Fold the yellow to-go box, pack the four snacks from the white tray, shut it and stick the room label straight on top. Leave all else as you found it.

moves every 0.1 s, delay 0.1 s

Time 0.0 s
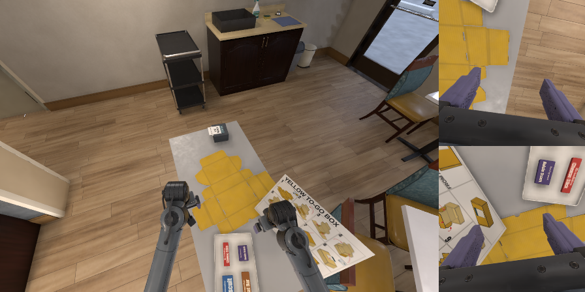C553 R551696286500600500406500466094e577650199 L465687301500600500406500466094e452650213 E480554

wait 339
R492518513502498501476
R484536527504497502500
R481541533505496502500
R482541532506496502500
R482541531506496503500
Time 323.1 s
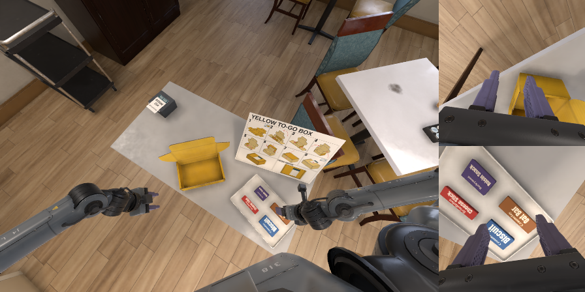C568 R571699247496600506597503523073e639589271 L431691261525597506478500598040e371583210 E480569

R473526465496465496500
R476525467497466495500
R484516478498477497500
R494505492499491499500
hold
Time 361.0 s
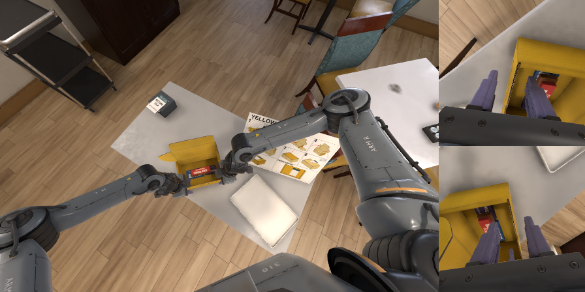C568 R501695286475597494523500403040e581592310 L461705278525597506478500598051e390596238 E480569

L461471507496500507536
L452483512495500509500e494476504
L447492515495501511500
L445495516494501512500
L449495514494500511500
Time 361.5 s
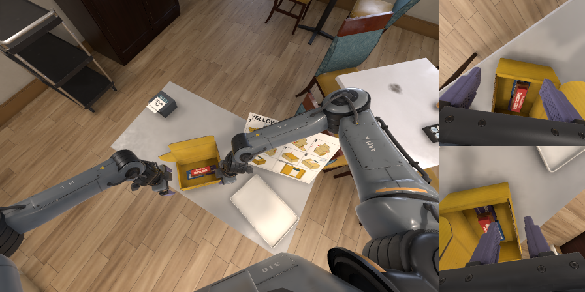C568 R501695286475597494523500403040e581592310 L437693283510600499478503598094e387585239 E480569

L468497509497500507500
L489499502499500503500
hold
hold
R494519498500501500500 L497500515498500500500
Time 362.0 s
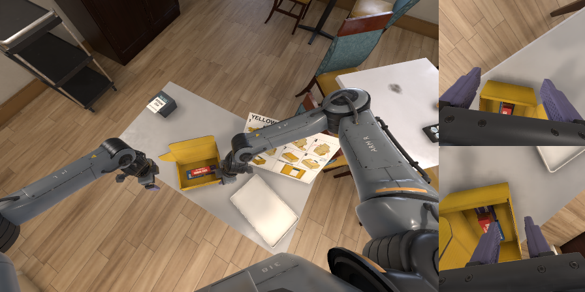C568 R501695286475597494523500403040e581592310 L426692286501600495478505597094e387583241 E480569

R490537496 L495499528496501499500
R489539495500501500500 L494498534496501499500
R491531497500501500460e484518494 L494499531497501499500
R496518499 L497499519498500500500
R499506500
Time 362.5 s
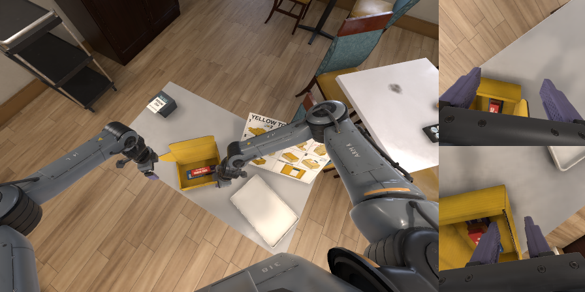C568 R496711285475597494521499402040e573602307 L424692301503599489479512597094e398584251 E480569

hold
hold
hold
L503500500
R500501500 L519500500
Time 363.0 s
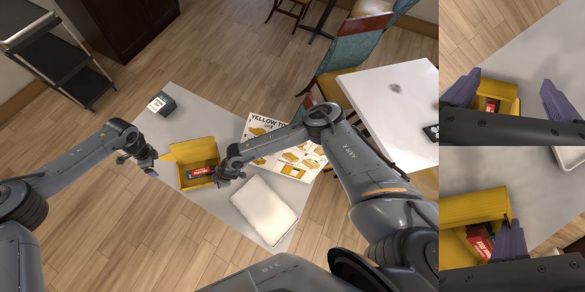C568 R496712285475597494521500402002e573602307 L424691301502599488479512597094e398584251 E480569

R499502500 L535500496e509501507
L532501482
L518501469
L514502468
L518502477
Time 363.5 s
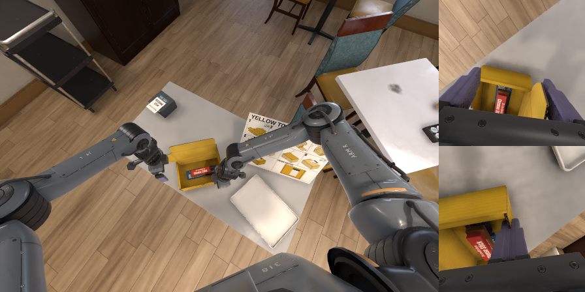C568 R496712285475597494521500402002e573602307 L436692292502599489478511597094e396585250 E480569

L515502487499501499500
hold
hold
hold
L513499500504500500500
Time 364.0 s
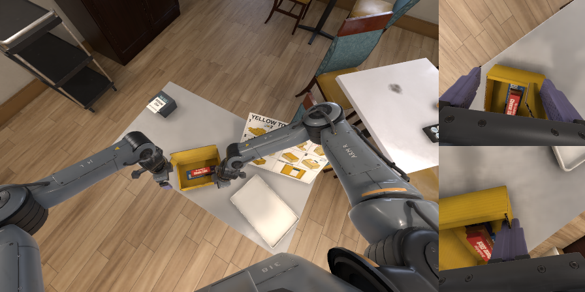C568 R496712285475597494521499402002e573602307 L441692287502599488479512597094e396586249 E480569

L525498502508500501500e504499504
L532499506510501502500
L532500512510501502500
L526502519509501501500
L518504525508501501500
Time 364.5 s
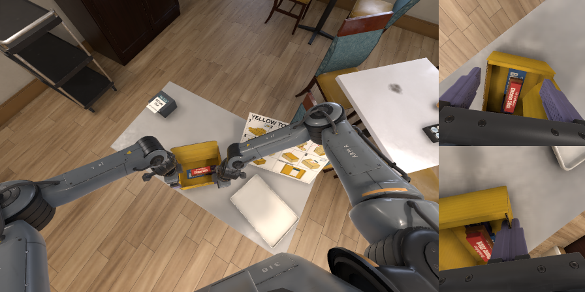C568 R496712285474596495519500402003e574602307 L454692291499600503478497598094e402588253 E480569

L509505528
L504504527
R500502499500498501500 L500502517
hold
hold
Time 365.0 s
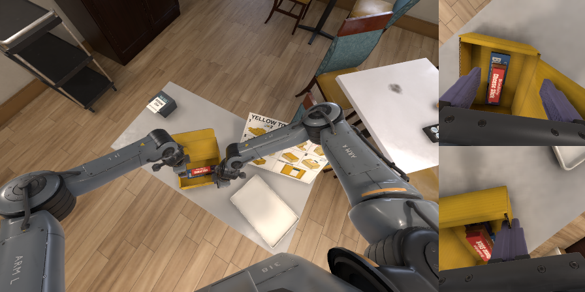C568 R496712285475597495520500402003e573602307 L457694302498600508479492597093e407589257 E480569

L499499498
L497487486
L494473473
L490464471499500500500e474476487
L487460477497500500500
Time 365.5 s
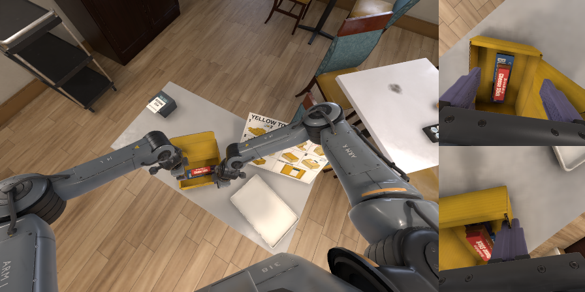C568 R496712285475597495520500402002e573602307 L455686294498600508479491597094e399583253 E480569

L484458483495500499500
L484459487497501498476e480471486
R500501499 L492467494509503496500e473477476
R500499499500500500540 L502476500523505493500e466491462
R500499499500500500540 L508479501529507491500
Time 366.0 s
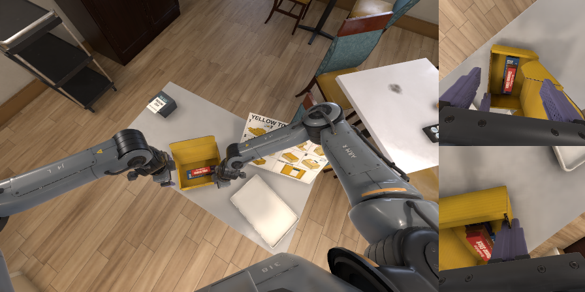C568 R496712285475597495521500402002e573602307 L449666288504599516482485597094e385572241 E480569

R500499500500500500540 L509478503530507490500
R500500501500500500539 L509478505530506490500
L510478507530506491500
L512478512530508492500e485533437
R501499500500500500507 L512478517529510494500e494536449
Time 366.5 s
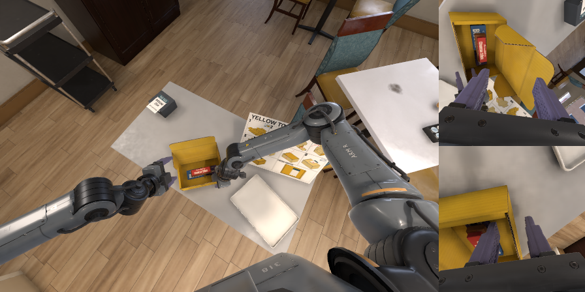C568 R496712285475597495521500402042e573602307 L455654291524574563487439578070e371583209 E480569

R507484501 L513478527529511496500
R514465504500500501500 L518478538531514498500
R526465512499500504500e540473504 L523479543531515499500
R536479516498500507520 L524480543530515499500
R524493526498500506500 L524481543530516499500
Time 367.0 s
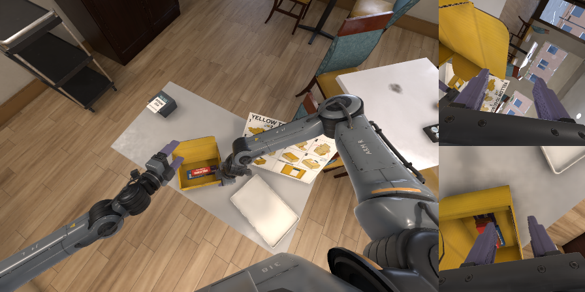C568 R504700288471595494521500402056e590593308 L465642308546531583497407537070e375596210 E480569

R502502537499500503500 L523482541529515499500
R490512532 L514487528520510500500
R494521516 L506495510508504500500
R499522502500500500500
R500515500e494507499
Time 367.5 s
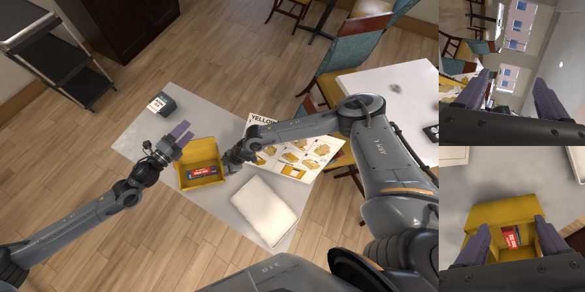C568 R506705301467594492521500402070e590595307 L473636322561502579499400504070e381602219 E480569

R501510501e496503500
R500509500
R501510500
hold
hold
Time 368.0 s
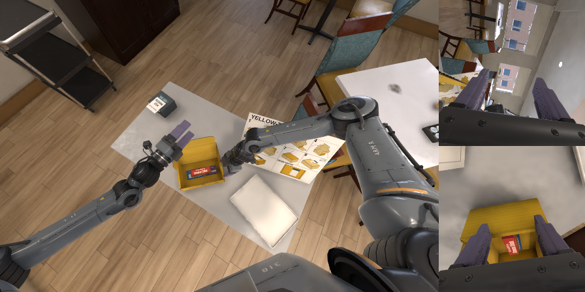C568 R506707301465593493521500402069e589596307 L473636322561502579499400503070e381602219 E480569

hold
hold
L499500500
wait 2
L500512503500501500500
L500523505e508509508
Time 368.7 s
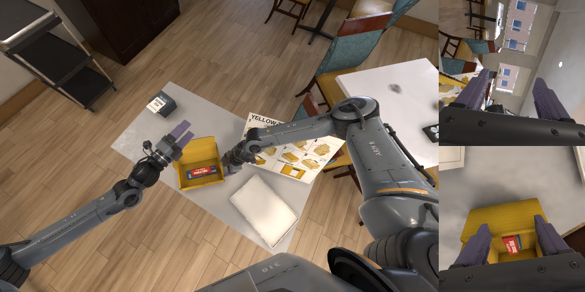C568 R506707301465593492521500402069e589596307 L473638323562502579499400503070e382603220 E480569

L502519497
L503510487
L504506477
L505507472
L504508474
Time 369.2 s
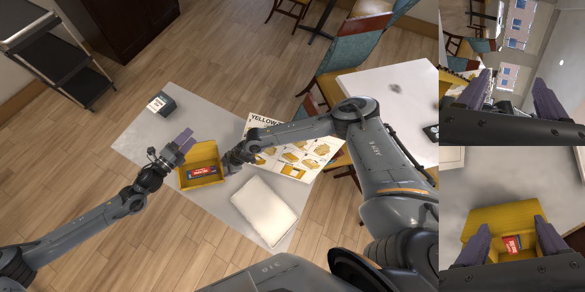C568 R506707301465593492521500402069e589596307 L475643316562502579499400503068e382606217 E480569

L503509480
L502512485
L501517487
L501525490
L500533494e508512502
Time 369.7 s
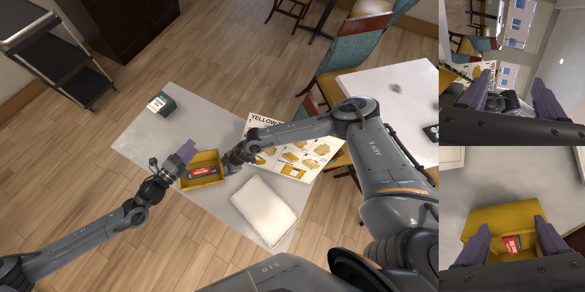C568 R506707301465593493521500402069e590596307 L477647308562501579499400502065e382608213 E480569

L499537498e511514505
L498529503499500499500
L498521506491498499500
L497512508484495498500
L497507509480494497500
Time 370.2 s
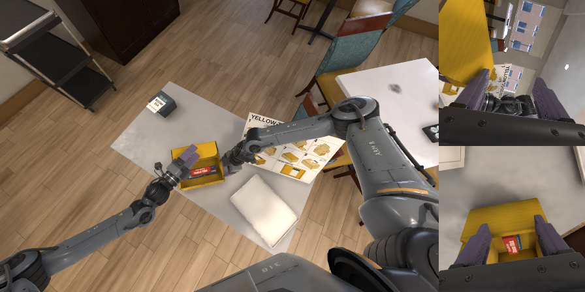C568 R506707301465593492521500402069e589596307 L476661310559511580497401516069e385612215 E480569

L498507508479495497500
L498508507477495497500
L499508507476495498500
L499508506475495498500e497481518
L500507505474496498500
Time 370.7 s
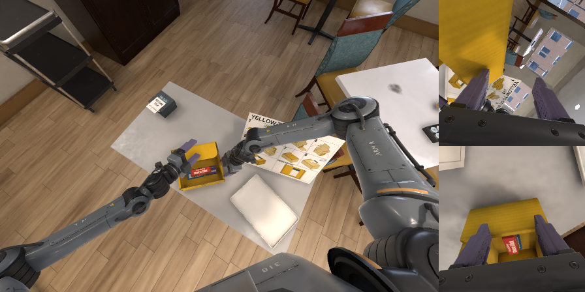C568 R506707301465593492521500402069e589596307 L476664314553542574488417555069e383605220 E480569

L500509504475496499500
L500510503476496499500
L501510502477497499500
L501510502476497500500
L501513502472497502500
